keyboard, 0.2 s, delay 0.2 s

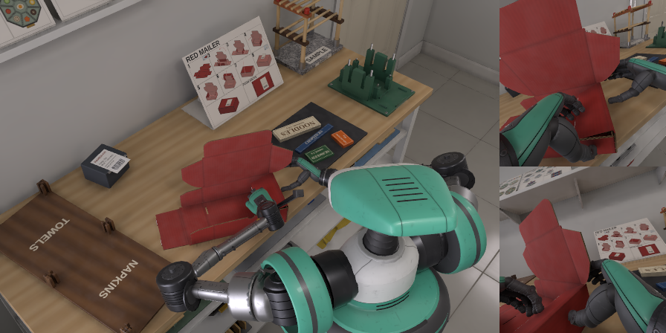R 102 1246 1170, -89 42 -19, -38 -46 80, 66, tips 15 7 124, 22 89 124, 4 87 125, -12 88 122, -27 90 109. L 63 1263 1058, 23 90 36, 55 19 -82, 66, tips 14 -5 124, 21 -86 125, 4 -87 125, -12 -82 121, -27 -84 109. Base. Camera 1330, 0 71 70, 100 0 0

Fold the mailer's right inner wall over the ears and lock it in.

R> a1 f2 i2 e1 j2 z21 thumb 0 -3 0 index 0 5 1 middle 0 2 0 ring 0 3 0 little 0 4 -2 L> d2 f5 w2 k4 e2 l2 x3 ring 0 -1 0
